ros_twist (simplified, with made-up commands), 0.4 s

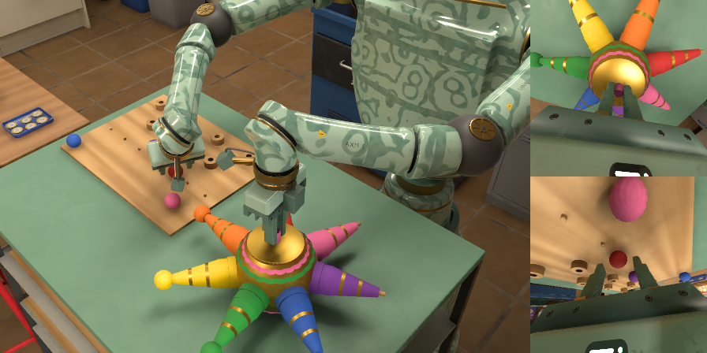R 504 -341 908, -24 -48 -84, 90 -44 -1, 50. L 574 24 1013, 1 -1 -100, -99 -16 -1, 16. Base. Camera 1050 468 1700, -54 -53 -65, -69 72 -2

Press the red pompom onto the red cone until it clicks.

right_twist: {linear: {x: -0.015, y: -0.029, z: -0.052}, angular: {x: 0.00, y: 0.00, z: 0.00}}
right_gripper: {position: 0.050}
left_twist: {linear: {x: 0.000, y: 0.000, z: 0.000}, angular: {x: 0.00, y: 0.00, z: 0.00}}
left_gripper: {position: 0.000}
cmd_vel: {linear: {x: 0.000, y: 0.000}, angular: {z: 0.000}}
